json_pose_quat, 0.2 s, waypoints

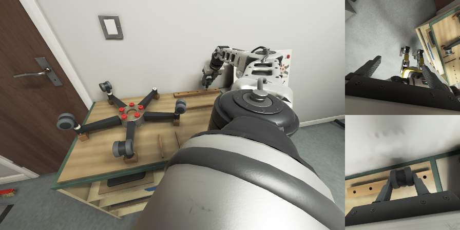R 242 -820 100, 26 -30 -92, -75 -66 0, 51. L 295 234 484, 0 0 -100, 0 -100 0, 110. Base. Head -60 42. Camera 82 -73 447, 37 -64 -67, -87 -50 0
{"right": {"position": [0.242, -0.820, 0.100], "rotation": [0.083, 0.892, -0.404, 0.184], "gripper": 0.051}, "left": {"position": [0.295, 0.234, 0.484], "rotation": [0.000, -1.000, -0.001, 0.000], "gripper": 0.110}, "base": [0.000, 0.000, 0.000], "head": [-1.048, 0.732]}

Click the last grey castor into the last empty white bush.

{"right": {"position": [0.267, -0.793, 0.120], "rotation": [0.086, 0.882, -0.427, 0.183], "gripper": 0.041}, "head": [-1.046, 0.732]}
